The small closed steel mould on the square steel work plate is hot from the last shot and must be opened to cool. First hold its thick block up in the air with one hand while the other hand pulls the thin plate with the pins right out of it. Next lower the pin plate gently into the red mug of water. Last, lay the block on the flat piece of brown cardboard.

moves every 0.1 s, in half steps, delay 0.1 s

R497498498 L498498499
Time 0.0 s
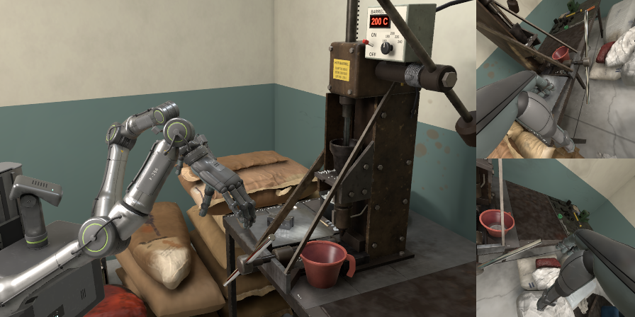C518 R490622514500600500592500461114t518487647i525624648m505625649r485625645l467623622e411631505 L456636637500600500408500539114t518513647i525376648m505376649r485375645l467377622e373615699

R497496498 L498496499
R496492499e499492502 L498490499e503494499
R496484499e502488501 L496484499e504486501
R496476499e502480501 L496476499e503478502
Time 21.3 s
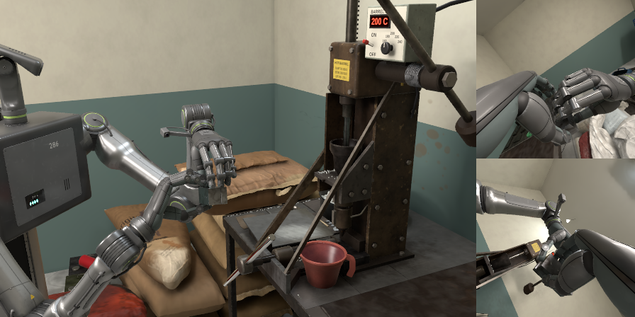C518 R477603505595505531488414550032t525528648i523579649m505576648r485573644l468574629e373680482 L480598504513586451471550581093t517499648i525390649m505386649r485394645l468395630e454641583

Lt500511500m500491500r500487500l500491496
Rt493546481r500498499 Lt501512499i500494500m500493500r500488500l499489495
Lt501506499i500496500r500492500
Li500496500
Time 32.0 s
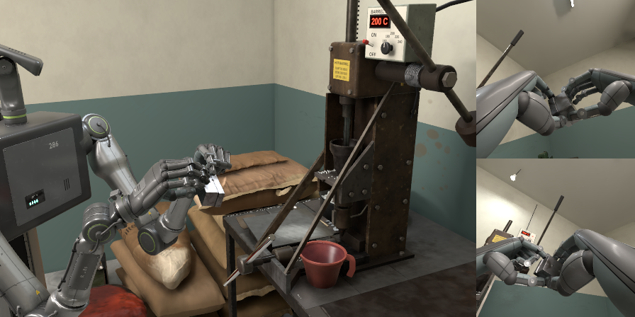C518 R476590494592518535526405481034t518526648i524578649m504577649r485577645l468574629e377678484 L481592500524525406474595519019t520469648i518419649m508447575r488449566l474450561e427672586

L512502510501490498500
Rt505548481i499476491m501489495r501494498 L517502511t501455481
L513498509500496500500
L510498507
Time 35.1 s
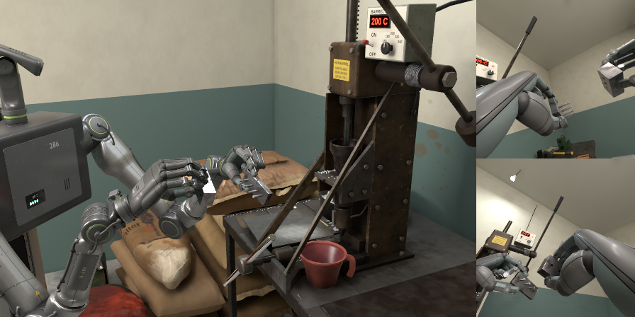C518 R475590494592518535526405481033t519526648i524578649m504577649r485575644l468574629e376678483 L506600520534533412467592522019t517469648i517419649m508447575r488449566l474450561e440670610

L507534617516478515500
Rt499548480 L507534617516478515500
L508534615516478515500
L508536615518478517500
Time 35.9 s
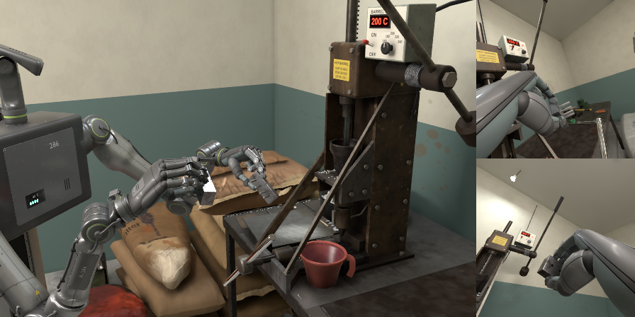C518 R475590494592518535526405481033t518526648i524578649m504577649r485576644l468574629e376678483 L512616561546557432443578527019t517469648i517419649m508447575r488449566l474450561e439667652

L569556567520468520500
L583560545520466520500
L592560527519466518500
L598560515519466518500
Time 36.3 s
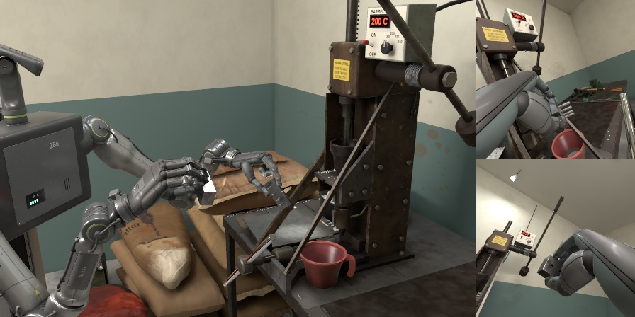C518 R475590494592518535526405481033t518526648i524578649m504577649r485576644l468574629e376678483 L525627573549570449429567523019t517469648i517419649m508447575r488449566l474450561e440663658

L601558507519466518500
L602558505519466518500
L599558503518468517500
L584560496514472519500
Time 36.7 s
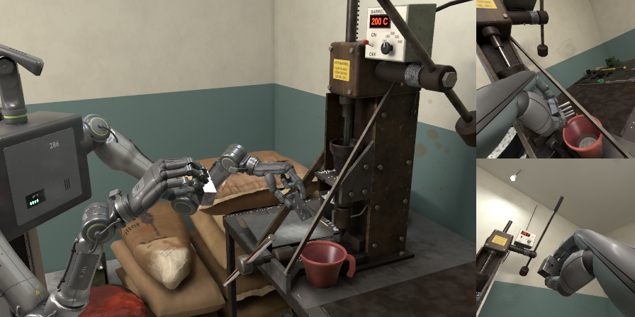C518 R475590494592518535526405481033t518526648i524578649m504577649r485576644l468574629e376678483 L544639576549581467418555514019t517469648i517419649m508447575r488449566l474450561e445663645

L563558489507478519500
L538550482502484518500
L518540483498490513500
L504522486499494509500
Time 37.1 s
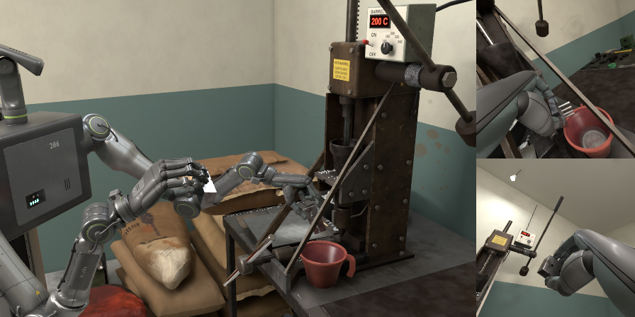C518 R475590494592518535526405481033t518526648i524578649m504577649r485576644l468574629e376678483 L555650575542587476411545506019t517469648i517419649m508447575r488449566l474450561e449661634

hold
hold
L497492498
L497492498
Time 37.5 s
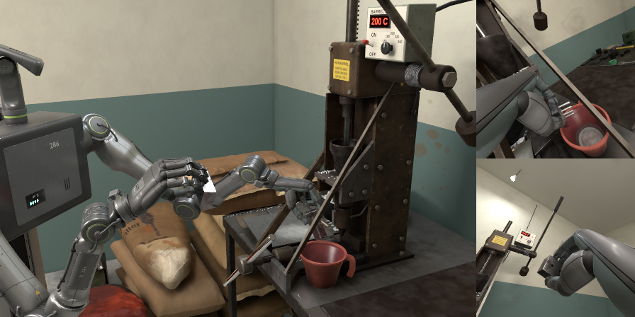C518 R475590494592518535526405481033t518526648i524578649m504577649r485576644l468574629e376678483 L555653574540589477409542504019t517469648i517419649m508447575r488449566l474450561e450661630

L498494496
L501508491497500505500
L505526484496498514500
L512550474493496524500
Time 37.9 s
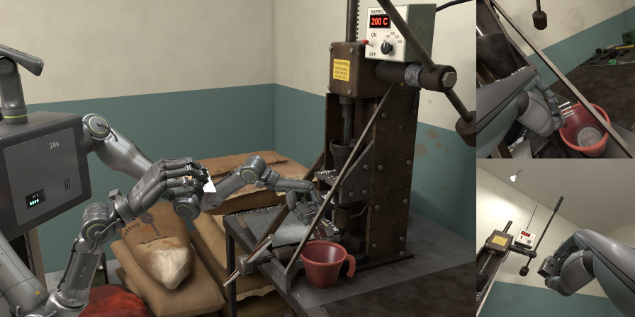C518 R475590494592518535526405481033t518526648i524578649m504577649r485576644l468574629e376678483 L556654573538589476409540503019t517469648i517419649m508447575r488449566l474450561e450661630

L520570466491494532500
L524582461487494537500
L524582461489494538500
L517570468496498528500
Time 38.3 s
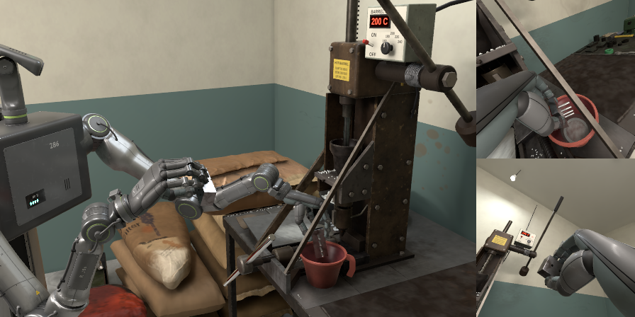C518 R475590494592518535526405481033t518526648i524578649m504577649r485576644l468574629e376678483 L559668567521594471402521499019t517469648i517418649m508447575r488449566l474450561e453657624

L510554478504502519500
Rr500496499 L503536488510506507500
L500522493513506502500
L499512494511506498500
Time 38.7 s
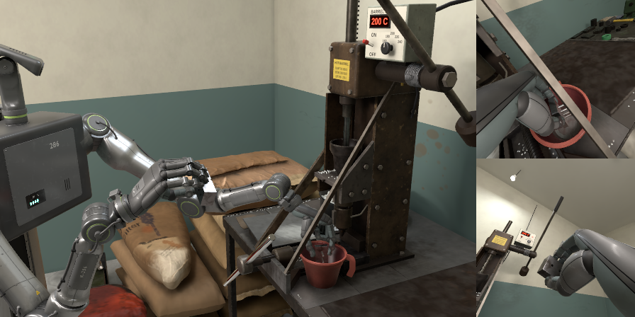C518 R475590494592518535526405481033t518526648i524578649m504577649r485576644l468574629e376678483 L561679563509596473400510501019t516469648i517418649m508447575r488449566l474450561e456653617

L498508496508504498500
L498508499506504499500
L497508501
L497506501
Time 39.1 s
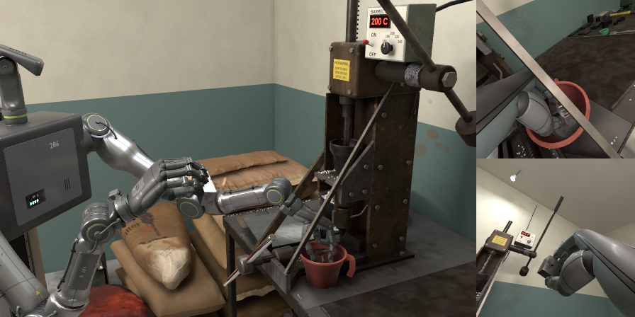C518 R475590494592518535526405481033t518526648i524578649m504577649r485576644l468574629e376678483 L561682562509597478401510504019t516469648i517418649m508447575r488449566l474450561e456652615

L494506501
L494504501
L496502499
hold
